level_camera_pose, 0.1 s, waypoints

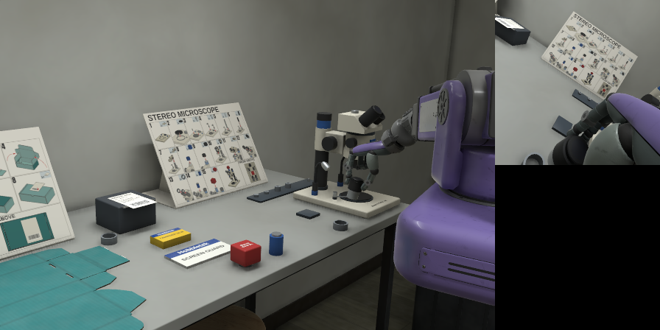R 299 397 1421, -20 98 3, -70 -17 69, 30, tips 15 20 122, 24 65 123, 7 66 123, -8 28 64, -17 31 57. Base. Camera 530, 1 24 97, 100 -3 0
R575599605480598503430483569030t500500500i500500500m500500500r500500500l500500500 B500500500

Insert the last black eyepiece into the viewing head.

R590585616465593512445470578016t502520495i498488497m500491497r500500499l501500501
